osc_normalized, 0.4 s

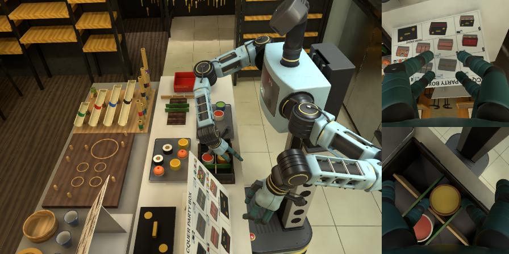R 286 27 864, -38 -28 -88, -60 80 1, 112, tips 18 -79 124, 19 80 124, -19 32 131, -19 -33 132. L 298 481 1120, 32 -12 -94, 35 94 0, 34, tips 19 25 131, 19 -25 131, -19 -25 131, -19 25 131. Base. Camera 490 948 1898, -5 -73 -68, -99 11 -5

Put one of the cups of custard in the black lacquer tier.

[0.001, 0.000, -0.007, 0.000, 0.000, 0.000, -1.00, 0.000, 0.000, 0.000, 0.000, 0.000, 0.000, 0.000, 0.033, 0.003, 0.000, -0.026, 0.002, 0.000, 0.000, 0.000, 0.000, 0.000, 0.000, 0.39, 0.000, 0.000, 0.000, 0.000, 0.000, 0.000, 0.000, 0.000, 0.000, 0.000, 0.000, 0.000, 0.000, 0.000, 0.000]
